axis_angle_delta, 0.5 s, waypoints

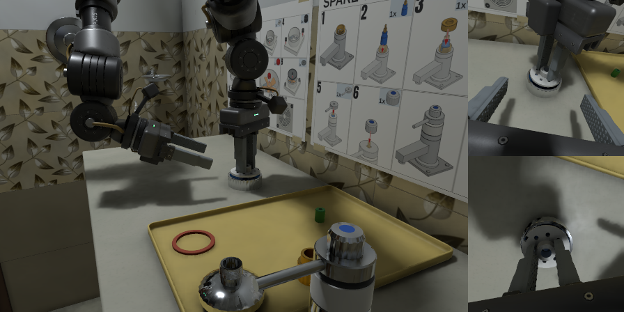R 615 -110 44, 0 0 -100, -96 -28 0, 22. L 536 -70 71, 83 -41 -38, -44 -90 0, 96. Camera 210 -609 264, 57 76 -30, 80 -60 -1

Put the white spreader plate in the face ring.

right position: 0.0 0.0 -1.4; rotation: -0.69 -0.26 0.67 0.3; gripper: 1.2
left position: 0.0 0.0 0.0
